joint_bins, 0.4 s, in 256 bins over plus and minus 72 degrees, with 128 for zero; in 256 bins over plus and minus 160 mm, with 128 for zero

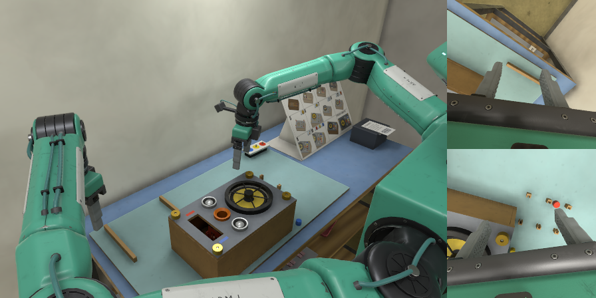R joints 110 20 -106 92 -75 77 43, 605 -28 167, 7 4 -100, 44 -90 0, 95. L joints 110 63 -100 88 99 -99 -42, 603 463 222, 0 -1 -100, 92 40 0, 56. Torso joints 546. Base. Camera 15 618 716, 62 -59 -51, -69 -72 0

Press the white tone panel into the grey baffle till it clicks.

126 140 124 122 124 126 127 221 128 128 128 128 128 128 128 130 126 128 128 128
